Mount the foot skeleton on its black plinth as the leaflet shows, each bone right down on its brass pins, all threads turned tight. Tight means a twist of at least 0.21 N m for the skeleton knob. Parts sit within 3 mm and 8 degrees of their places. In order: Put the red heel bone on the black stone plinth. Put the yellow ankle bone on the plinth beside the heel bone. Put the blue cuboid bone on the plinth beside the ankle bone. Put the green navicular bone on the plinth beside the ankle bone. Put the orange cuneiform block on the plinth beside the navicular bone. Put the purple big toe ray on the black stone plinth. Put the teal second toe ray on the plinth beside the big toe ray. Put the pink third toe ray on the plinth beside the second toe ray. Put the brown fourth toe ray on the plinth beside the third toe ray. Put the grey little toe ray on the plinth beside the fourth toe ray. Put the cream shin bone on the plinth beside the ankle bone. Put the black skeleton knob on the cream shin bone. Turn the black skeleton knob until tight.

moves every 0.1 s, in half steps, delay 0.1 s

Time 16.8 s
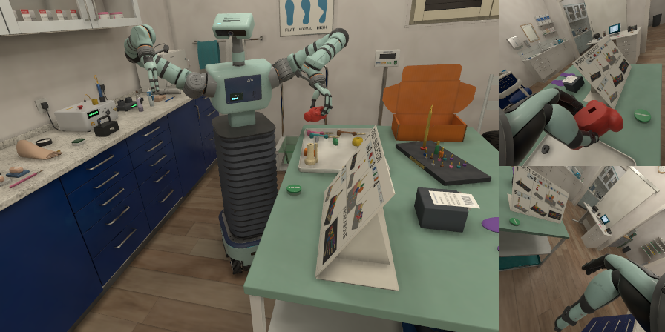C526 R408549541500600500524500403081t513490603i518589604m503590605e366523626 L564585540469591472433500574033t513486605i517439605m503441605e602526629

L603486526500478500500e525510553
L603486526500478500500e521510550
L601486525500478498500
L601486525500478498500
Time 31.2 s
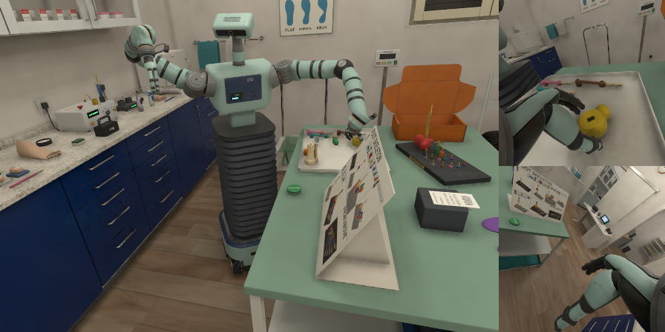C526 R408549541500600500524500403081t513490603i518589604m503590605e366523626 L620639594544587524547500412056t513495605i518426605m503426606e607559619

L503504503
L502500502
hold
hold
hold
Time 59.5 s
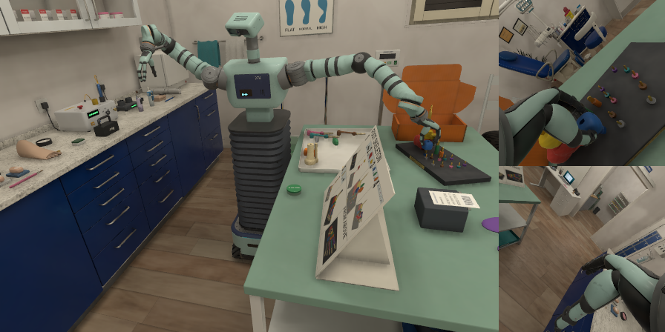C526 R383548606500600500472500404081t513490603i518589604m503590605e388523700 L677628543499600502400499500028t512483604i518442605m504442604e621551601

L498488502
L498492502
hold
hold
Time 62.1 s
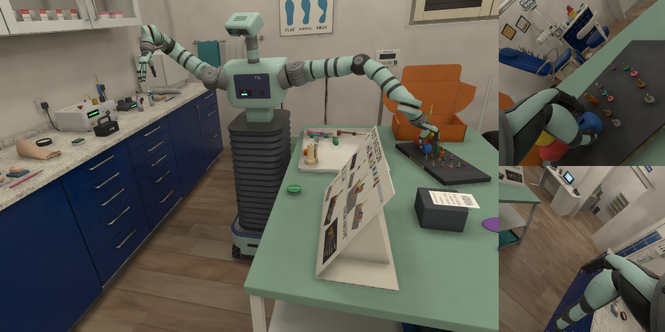C526 R382549606500600500472500404081t513490603i518589604m503590605e388523700 L677632542500600500400500497028t513483604i518442605m503442604e621553600

L503506505
L503510503
L504514501
L504514501
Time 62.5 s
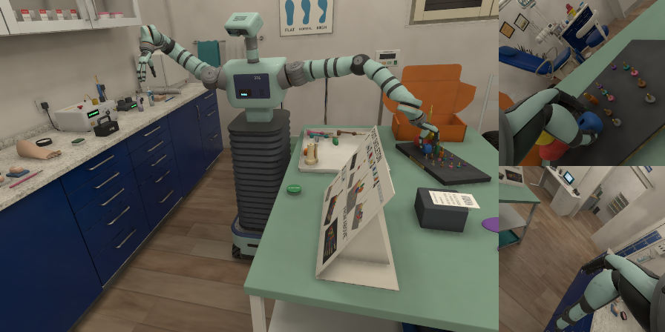C526 R382549606500600500472500404081t513490603i518589604m503590605e388523700 L677632543499600499400499496028t513483604i518442605m503442604e621553600

Lt499483496i500510497m501504499
hold
hold
L502498502500500500500
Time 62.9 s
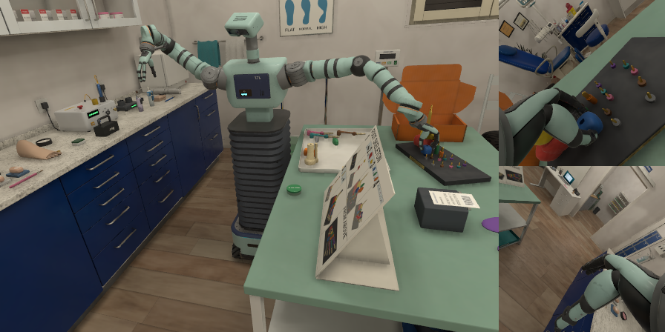C526 R382549606500600500472500404081t513490603i518589604m503590605e388523700 L677634543499600499400499496028t513483604i518443605m502442604e621554599

hold
hold
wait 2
L502498502500500500500
hold
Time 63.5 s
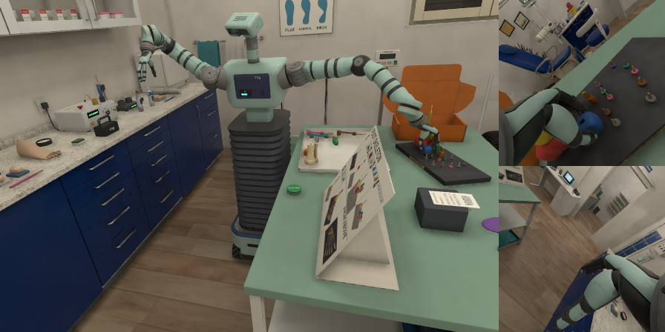C526 R382549606500600500472500404081t513490603i518589604m503590605e388523700 L677633543499600498400499496028t513483604i519443605m503442604e621554599

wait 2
Lt500490498i499506499m501502499
Lt500498500i500501500m500501500
Lt500501500i500499500m500499500
Lt500501500i500499500m500498500
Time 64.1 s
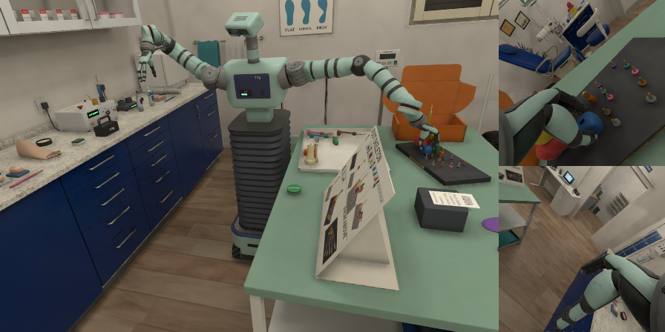C526 R383549606500600500472500404081t513490603i518589604m503590605e388523700 L677633543499600498400499495029t513484604i518442605m503442604e621554599

Lt500501500i500498500m500497500
Lt500502500i500497500m500497500
Lt500504500i500496500m500494501
hold
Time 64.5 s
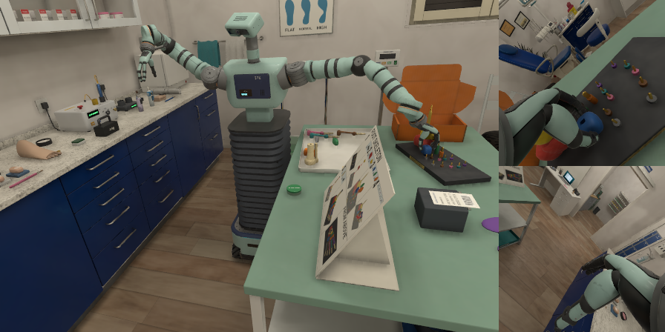C526 R383549606500600500472500404081t513490603i518589604m503590605e388523700 L677634543499600498400499495033t513486605i519440605m502441604e621554599

Lt500501500m500493501
Lm500493500
L500498500
L498500500500502502500m501493500
L498496500502504502500m501493501
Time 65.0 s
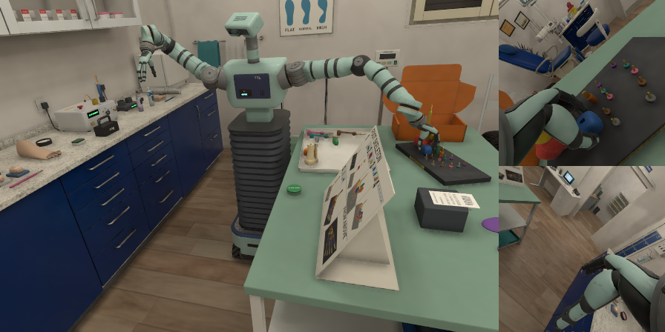C526 R382549606500600500472500404081t513490603i518589604m503590605e388523700 L677634543499600499400499495038t513488605i519437605m502439604e621554599

L500486500
L502472500m501494501
L502458500
L495450505500498500500m501499500
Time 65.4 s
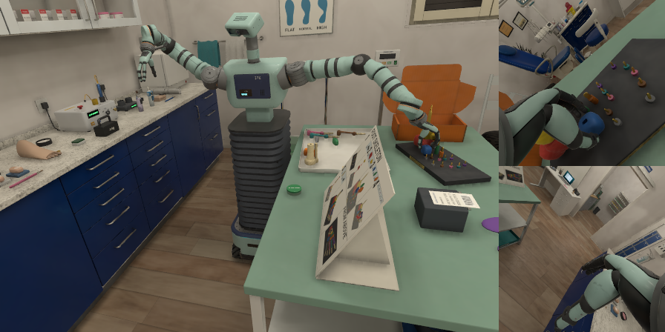C526 R383548606500600500472500404081t513490603i518589604m503590605e388523700 L677631543498600499400498496041t513488605i519437605m502433605e621552600

L480446514500488498500m501500500
L466452525501476496500t500504500i500493500m500498500
L451466536501470496500t500507500i500490500m500495500
L441480542501466496500i499491500
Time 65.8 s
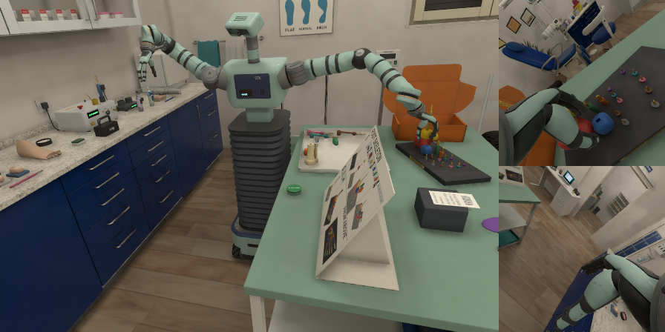C526 R383549606500600500472500404081t513490603i518589604m503590605e388523700 L672620546500600499401500484045t513490605i519433605m503431605e624545609

L439488543503464497500
L439492543503464497500
L439494543503464497500
L437494543505464497500
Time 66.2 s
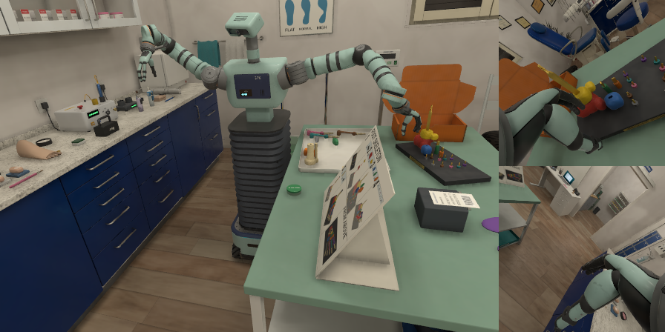C526 R383548606500600500472500404081t513490603i518589604m503590605e388523700 L660618554503600500408503462055t513495605i518427605m503427605e626544613

L438496545505462497500
L438496545505462497500
L439498543504464499500
L439500543504464499500
